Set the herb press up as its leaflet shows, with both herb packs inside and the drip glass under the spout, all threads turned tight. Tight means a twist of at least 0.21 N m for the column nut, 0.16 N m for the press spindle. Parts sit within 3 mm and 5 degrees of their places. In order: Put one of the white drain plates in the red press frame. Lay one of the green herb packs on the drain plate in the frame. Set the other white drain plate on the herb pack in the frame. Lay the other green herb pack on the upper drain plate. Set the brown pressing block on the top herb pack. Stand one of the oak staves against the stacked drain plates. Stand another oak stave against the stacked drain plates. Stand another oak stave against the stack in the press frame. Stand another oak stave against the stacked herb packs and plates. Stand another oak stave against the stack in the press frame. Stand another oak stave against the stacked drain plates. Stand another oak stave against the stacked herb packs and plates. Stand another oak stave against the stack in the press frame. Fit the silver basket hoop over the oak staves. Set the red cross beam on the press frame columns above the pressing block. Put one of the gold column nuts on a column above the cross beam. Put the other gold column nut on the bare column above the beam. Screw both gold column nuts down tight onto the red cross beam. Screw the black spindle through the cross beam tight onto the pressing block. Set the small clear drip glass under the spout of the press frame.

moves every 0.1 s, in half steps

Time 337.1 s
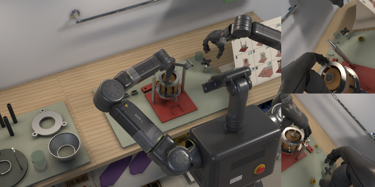C548 R578790575500600500429500571043t515518624i524576625m506576625r490540566l479539560e667774551 L530816564500600502474502403088t515506625i523403625m506403626r490457556l478458551e470757481

Lt501451498m501524498
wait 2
L499500497t500471502i498516501m501515499
Lt500495501i500503500m500503500
Lt500501500i500499500m500499500
Lt500501500i500498500m500498500
Lt500501500i499498500m500498500
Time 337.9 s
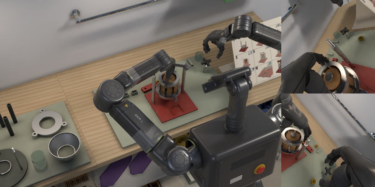C548 R578790575500600500429500571043t515518624i524576625m506576625r490540566l479539560e667774551 L530816564500600502474502403093t514509624i524401625m506402626r490457556l478458551e470758482

Lt500501500i499498501m500498501
Lt501502500i500495500m500493500r500501502l500501502
Lt501502499i501496499r500503504l500501503
Lr500502506l500501505
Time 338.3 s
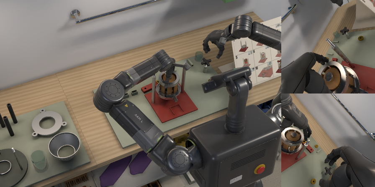C548 R578790575500600500429500571043t515518624i524576625m506576625r490540566l479539560e667774551 L530816564500600502474502403096t515512623i523396625m506394626r490459559l478459553e470758482

Lr500501504l501501504
hold
Lr500500502l500500502
Ll500500502
Lr500500502
Lr500500502
Lr500500502
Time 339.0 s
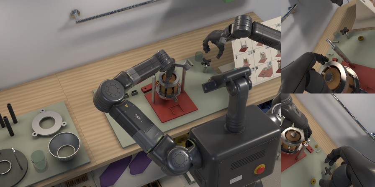C548 R578790575500600500429500571043t515518624i524576625m506576625r490540566l479539560e667774551 L530816564500600502474502403096t515512623i524395624m506394626r490460564l478460558e470758482

Lr500500502l501501501
hold
hold
Ll500501501
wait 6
R490504502500498500500
R470518517500492500500 L499496497
